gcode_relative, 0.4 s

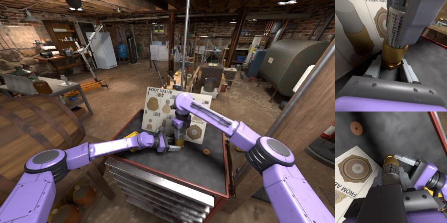R 578 -45 102, 0 0 -100, -68 74 0, 43. L 573 -27 20, 26 -88 -41, -96 -28 0, 51. Base. Camera 138 4 564, 82 4 -58, 5 -100 0

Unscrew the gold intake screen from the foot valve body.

T1 G91 G1 X-0.8 Y-0.1 Z0.2 A0.0 B0.1 C0.2 S57.9
T2 G91 G1 X0.0 Y0.0 Z0.0 A0.0 B0.0 C0.0 S41.6
